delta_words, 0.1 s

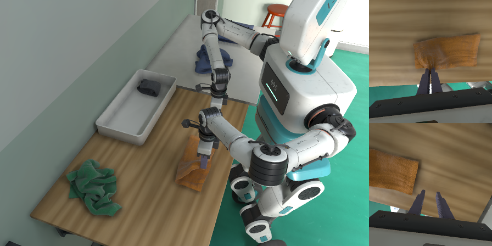R 165 938 959, 0 100 0, 19 0 98, 36. L 103 913 692, 0 100 0, 24 0 97, 6. Base. Camera 1788, 2 70 71, 100 -3 0

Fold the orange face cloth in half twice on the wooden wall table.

R right 0 L left 24 up 22 away 21 cw 2 open 1 B500500500
